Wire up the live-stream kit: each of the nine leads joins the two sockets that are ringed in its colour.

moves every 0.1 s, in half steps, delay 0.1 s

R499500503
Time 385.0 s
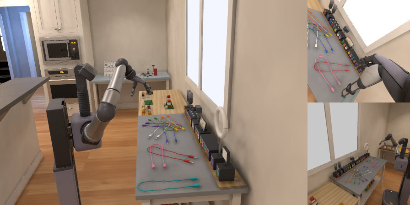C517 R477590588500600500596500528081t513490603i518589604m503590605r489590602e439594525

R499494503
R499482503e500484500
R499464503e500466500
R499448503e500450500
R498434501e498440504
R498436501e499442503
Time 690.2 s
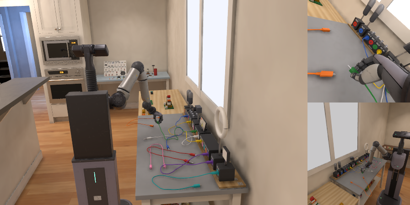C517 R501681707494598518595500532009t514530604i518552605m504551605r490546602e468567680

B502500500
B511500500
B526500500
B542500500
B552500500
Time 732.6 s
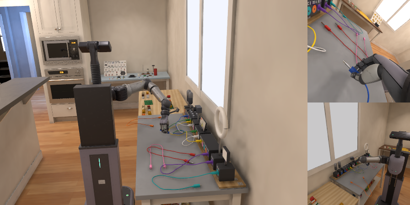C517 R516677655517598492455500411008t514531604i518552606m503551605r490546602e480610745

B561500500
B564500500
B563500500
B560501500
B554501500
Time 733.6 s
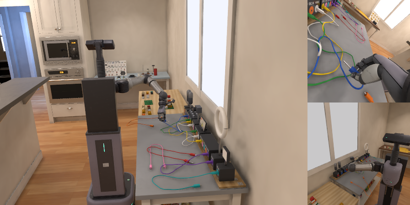C517 R514677708517598491455500411008t514531604i518552606m503551605r490546602e479610793

hold
hold
hold
hold
hold
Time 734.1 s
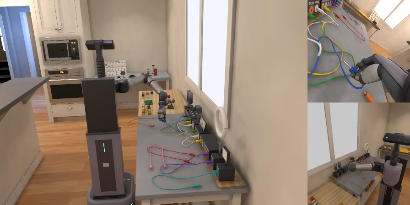C517 R514677707517598492455500411008t514531604i518552606m503551605r490546602e478610793

hold
R503498517498496501500
R509498534495490503500
R517500562490482503500
R523500582487478505500
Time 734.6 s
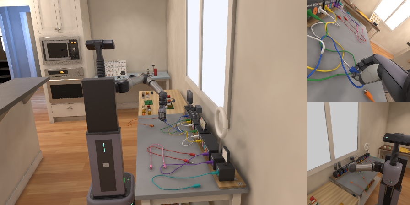C517 R515677711516598490459497409008t514531604i518552606m503551605r490546602e475611796

R526500594484474505500
R526500598484472505500
R528500600484472505500
R528500600486472504500
R526500594485474502500
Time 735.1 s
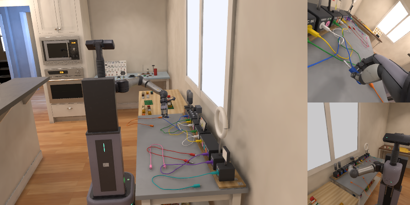C517 R521677731515597482478485404008t514531604i518552606m503551605r490546602e460617805

R524500586487476501500
R520500576488478503500e456532512
R519500570489480502500
R517500562491482501500
R515500556493484500500
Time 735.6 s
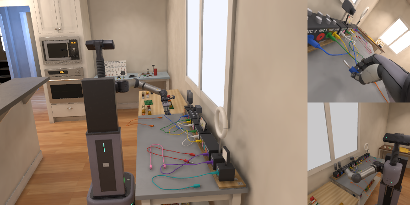C517 R526678747517595475494476403008t514531604i518552606m503551605r490546602e450623808

R513498548493486500500
R511498542493488500500
R508498537493490500500
R508498533496492500500
R504498523497494499500
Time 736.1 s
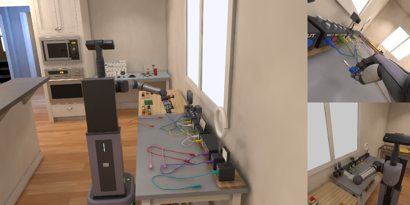C517 R529678755520594472502471404008t514531604i518552606m503551605r490546602e447625808

R502498515497496499500
R500498507
R500498504
hold
hold
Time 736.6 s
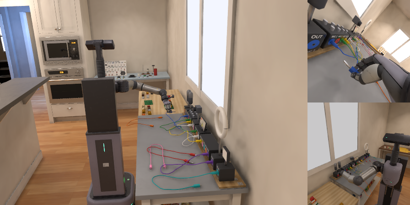C517 R529678758520594471504470405008t514531604i518552606m503551605r490546602e446626808

hold
hold
hold
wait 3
R522504498501496502500
R549512501499492503500
